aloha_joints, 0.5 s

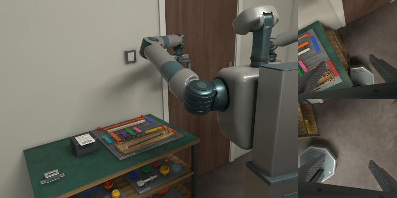R joints -15 128 14 126 119 -66 40, 436 -394 1032, 0 0 -100, 0 -100 0, 128. L joints 113 14 -105 67 -66 91 -129, 702 67 1080, 0 0 -100, 0 -100 0, 128. Torso joints 646. Base. Camera -678 619 1421, 93 -23 -30, -26 -96 -6
[1.979, 0.238, -1.829, 1.175, -1.149, 1.586, -2.252, 1.00, -0.268, 2.232, 0.253, 2.197, 2.072, -1.156, 0.697, 1.00, 0.646, 0.000, 0.000, 0.000]

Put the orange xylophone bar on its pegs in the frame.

[1.980, 0.320, -1.838, 1.274, -1.165, 1.566, -2.221, 0.53, -0.268, 2.233, 0.254, 2.198, 2.072, -1.156, 0.698, 1.00, 0.646, 0.000, 0.000, 0.000]
